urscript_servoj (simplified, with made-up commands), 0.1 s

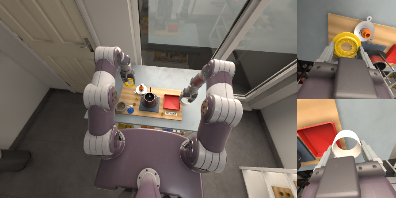R joints 7 48 27 81 0 24 -7, 482 -240 104, 0 0 -100, -1 -100 0, 84. L joints 5 53 14 72 0 39 -5, 555 231 170, 2 0 -100, 0 -100 0, 74. Torso joints 846. Base. Head 7 60. Camera 11 8 884, 49 6 -87, 12 -99 0
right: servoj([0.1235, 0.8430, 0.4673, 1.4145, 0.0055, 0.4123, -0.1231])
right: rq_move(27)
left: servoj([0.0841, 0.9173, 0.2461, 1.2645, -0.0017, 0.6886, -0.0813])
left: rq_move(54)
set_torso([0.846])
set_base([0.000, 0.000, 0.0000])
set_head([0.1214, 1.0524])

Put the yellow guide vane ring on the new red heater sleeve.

right: servoj([0.1236, 0.8404, 0.4675, 1.4165, 0.0063, 0.4114, -0.1240])
right: rq_move(54)
left: servoj([-0.0057, 0.7523, 0.2789, 1.4123, 0.0004, 0.6838, 0.0056])
left: rq_move(81)
set_base([0.000, 0.000, 0.0001])
